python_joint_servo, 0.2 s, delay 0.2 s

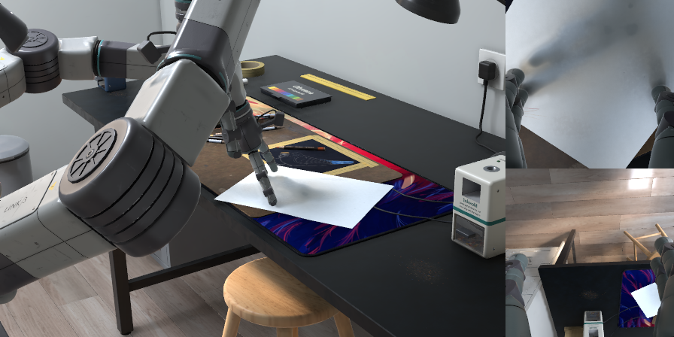R joints 169 58 -105 98 -57 115 134, 502 -271 314, 0 0 -100, 0 100 0, 126, tips 0 -75 146, 12 74 147, -12 74 147. L joints 131 30 -109 67 -78 63 -84, 831 133 23, 33 -15 -93, -48 -88 -3, 126, tips 0 75 145, 12 -74 147, -12 -75 146. Torso joints 39. Camera 42 -1219 674, 45 81 -37, 87 -50 -4
right.servo_j([2.957, 1.006, -1.828, 1.713, -0.995, 2.014, 2.347])
right.gripper.move(0.126)
right.move_thumb(0.000, -0.075, 0.146)
right.move_index(0.012, 0.074, 0.147)
right.move_middle(-0.012, 0.074, 0.147)
left.servo_j([2.283, 0.525, -1.910, 1.165, -1.362, 1.091, -1.464])
left.gripper.move(0.126)
left.move_thumb(0.000, 0.075, 0.145)
left.move_index(0.012, -0.074, 0.147)
left.move_middle(-0.012, -0.075, 0.146)
torso.move(0.039)

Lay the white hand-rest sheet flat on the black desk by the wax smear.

left.servo_j([2.227, 0.528, -1.840, 1.180, -1.319, 1.070, -1.775])
left.move_middle(-0.012, -0.073, 0.147)
